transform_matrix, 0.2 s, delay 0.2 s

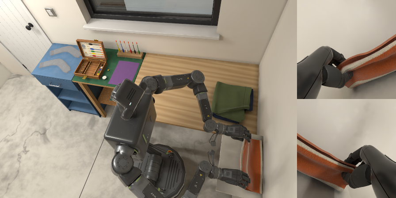R 592 -90 198, 71 0 -70, 70 0 71, 3, tips 14 42 122, 22 59 125, 4 60 126, -13 54 122, -28 55 109. L 593 132 198, 71 -1 -70, -70 1 -71, 1, tips 19 -43 122, 22 -61 126, 3 -57 125, -12 -53 122, -27 -54 110. Base. Camera 339 -401 1401, -27 49 -83, 95 27 -15
right matrix: 0.004 0.702 0.713 0.592 1.000 -0.003 -0.003 -0.090 0.000 0.713 -0.702 0.198; gripper: 0.003; thumb: 0.014 0.042 0.122; index: 0.022 0.059 0.125; middle: 0.004 0.060 0.126; ring: -0.013 0.054 0.122; little: -0.028 0.055 0.109
left matrix: -0.010 -0.702 0.712 0.593 -1.000 0.007 -0.007 0.132 0.000 -0.712 -0.702 0.198; gripper: 0.001; thumb: 0.019 -0.043 0.122; index: 0.022 -0.061 0.126; middle: 0.003 -0.057 0.125; ring: -0.012 -0.053 0.122; little: -0.027 -0.054 0.110
base: 0.000 0.000 0.000

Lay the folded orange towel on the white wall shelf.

right matrix: 0.004 0.711 0.704 0.573 1.000 -0.004 -0.002 -0.090 0.001 0.704 -0.711 0.178; gripper: 0.000; thumb: 0.019 0.069 0.108; index: 0.020 0.041 0.118; middle: 0.004 0.050 0.121
left matrix: -0.009 -0.710 0.704 0.574 -1.000 0.006 -0.006 0.132 0.000 -0.704 -0.710 0.178; gripper: 0.000; thumb: 0.020 -0.071 0.107; index: 0.020 -0.040 0.117; middle: 0.004 -0.050 0.121
